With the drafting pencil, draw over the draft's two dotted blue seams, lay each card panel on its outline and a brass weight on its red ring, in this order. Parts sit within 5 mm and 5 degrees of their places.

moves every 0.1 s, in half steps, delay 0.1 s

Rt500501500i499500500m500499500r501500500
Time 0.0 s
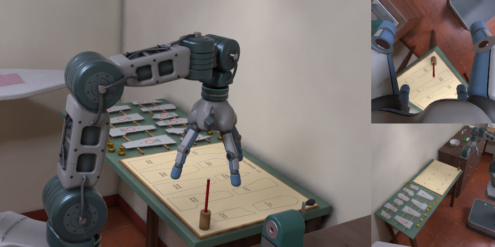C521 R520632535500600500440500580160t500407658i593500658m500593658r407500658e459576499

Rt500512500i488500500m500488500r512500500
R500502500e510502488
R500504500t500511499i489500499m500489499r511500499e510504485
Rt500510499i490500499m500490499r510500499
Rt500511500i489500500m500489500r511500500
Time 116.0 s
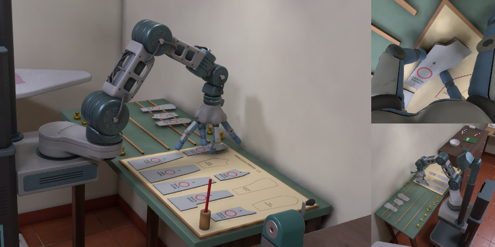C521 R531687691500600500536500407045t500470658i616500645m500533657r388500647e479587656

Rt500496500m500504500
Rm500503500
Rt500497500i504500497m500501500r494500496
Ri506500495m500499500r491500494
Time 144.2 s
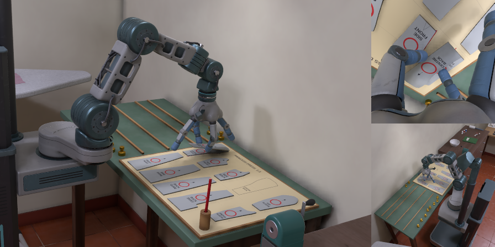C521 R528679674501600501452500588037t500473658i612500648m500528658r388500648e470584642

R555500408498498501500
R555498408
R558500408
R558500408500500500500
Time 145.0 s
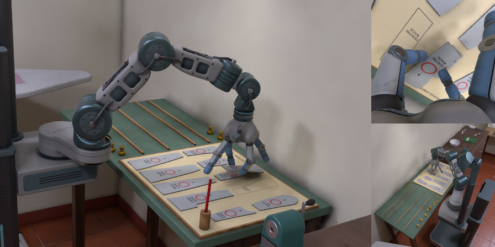C521 R553680634500600501451499587037t500473658i612500648m500528658r388500648e483591628

R538526439
R525530462
R510528485
R503520496
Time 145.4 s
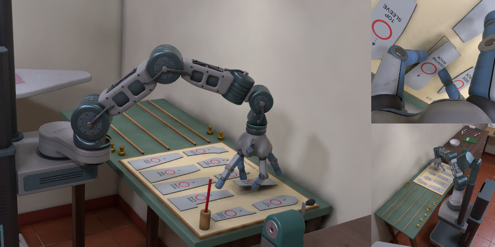C521 R560685622499600500450500587037t500473658i612500648m500528658r388500648e491598623

hold
hold
hold
Rt500501499m500497499
Rt500501500m500501500
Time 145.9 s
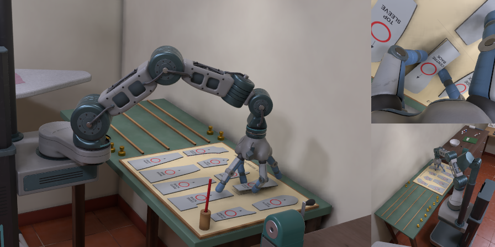C521 R560687622500600500450500587037t500472658i612500648m500528658r388500648e491599623

Rt500498500m500502500
Rt500496500m500504500
hold
Rt500497500i503500498r497500498
Ri507500494r493500495
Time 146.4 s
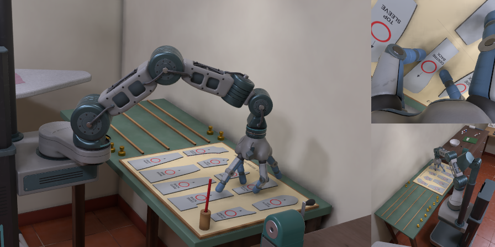C521 R560687622500600500450500587045t500468658i612500648m500532658r388500648e491599623

Ri509500493r490500493
R500494500i509500493m500499500r491500493
R500482500i506500495r494500495
R498462501i504500497r497500497
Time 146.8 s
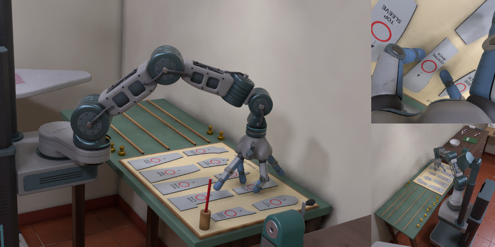C521 R560686622500600500450500587046t500468658i621500641m500532658r379500641e491599623

R496444502r498500498
R486440503
R470452507
R456468512
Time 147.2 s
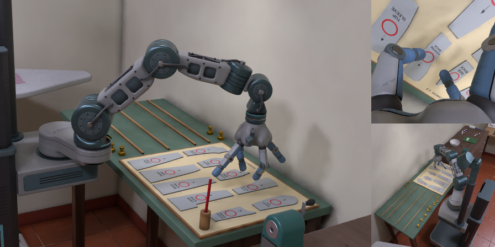C521 R557674623500600500451500587045t500468658i624500639m500532658r376500638e486593623

R448486514
R453496514
R464500510
R480500506
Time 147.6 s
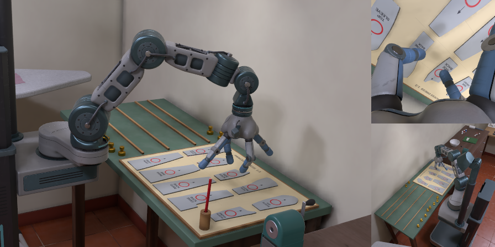C521 R548672626501600500450501587045t500468658i624500639m500532658r376500638e479588623

hold
hold
hold
Rt500497501i499500501m500503501r501500501
Rt500482505i492500507m500518505r508500507
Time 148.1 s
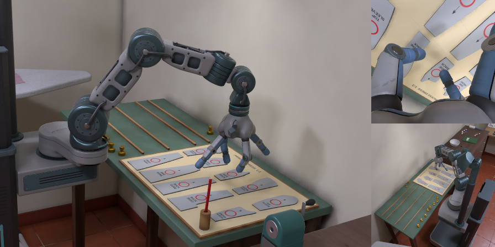C521 R546672626500600500450500587045t500468658i624500639m500532658r376500638e477587623

Rt500463505i481500514m500540505r519500514
Rt500450500i474500517m500553500r526500517
Rt500456495i477500513m500547495r524500513
Ri485500507m500529494
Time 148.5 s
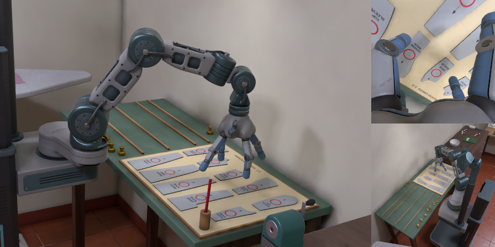C521 R546672626500600500450500587143t500418661i601500655m500580662r399500654e477587623

hold
hold
hold
R499500514t500512500i488500500m500489499r513500500
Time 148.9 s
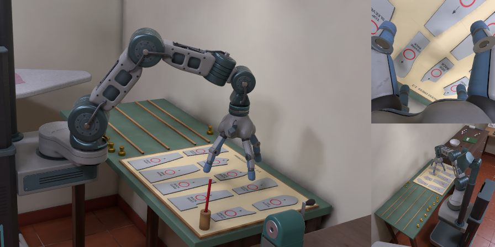C521 R546672626500600500450500587160t500407658i594500657m500593658r407500657e477587623

R496500531i488500500
R493500556502504499500t500511500i489500500m500489500r512500500
R492500574501510497500t500510500i489500500m500489500r511500500
R491498591503516496500t500511500i489500500m500488500r512500500e491496530
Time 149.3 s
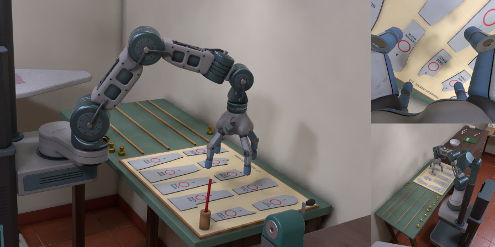C521 R545672637501600500454500589140t500421658i580500658m500580658r421500658e476586628

R491500602504520495500t500511500i489500500m500489500r512500500
R490500600506524494500t500510500i489500500m500489500r512500500
R489500603505524493500t500511500i489500500m500489500r512500500
R488500606505524493500t500511500i489500500m500489500r512500500
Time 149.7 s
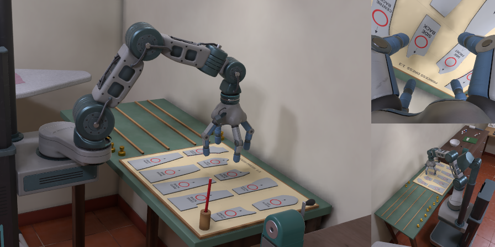C521 R543672656505600503467499594116t500433658i569500658m500568658r433500658e475585633

R490500605508524494500t500511500i489500500m500489500r512500500
R491498602508524494500t500511500i489500500m500489500r512500500
R489500603508524494500t500512500i488500500m500488500r512500500
R489500603507524496500t500512500i488500500m500488500r512500500
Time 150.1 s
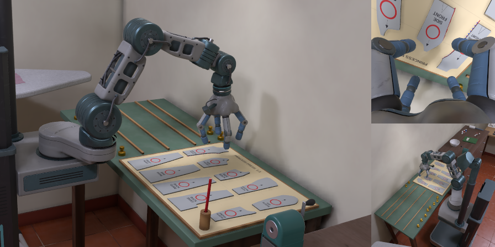C521 R541672679511599506485496599090t500447658i556500658m500556658r447500658e474584642

R491500602509524495500t500513500i488500500m500488500r512500500
R491500602509524495500t500513500i487500500m500487500r513500500
R489500603509524495500t500513500i487500500m500487500r513500500e505512547
R490500605509524495500t500514500i487500500m500487500r513500500
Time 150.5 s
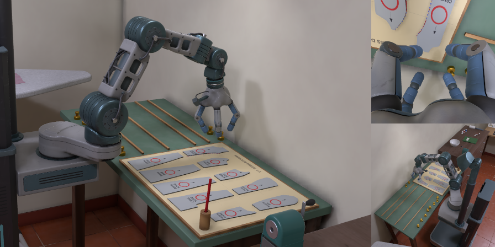C521 R539672701516598509503490599060t500463658i542500658m500541658r461500658e474584653

R489500603509524495500t500507500i487500500m500487500r512500500
R490502600509522495500t500507499i488500499m500492499r506500499
R491506595507518496500i493500499m500494499r505500499
R494510578505512497500t500504499r503500499
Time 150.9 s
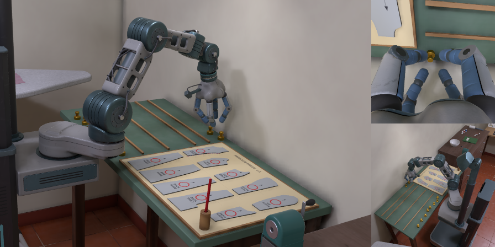C521 R537673724520597512520484597036t500474658i527500658m500528658r473500657e476587665

R492514563504506498500t500504498i497500498m500495498r505500498
R495516541t500501499i498500499m500498499r501500499
R499516523501502497500t500502499i496500499m500496499r503500499
Rt500501500
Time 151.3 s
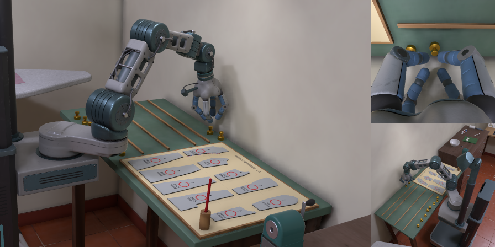C521 R536676736522597513524482595029t500477656i524500656m500525656r477500656e477590675

hold
R499500498
Rt500497502i503500502m500502502r497500502
R500502500
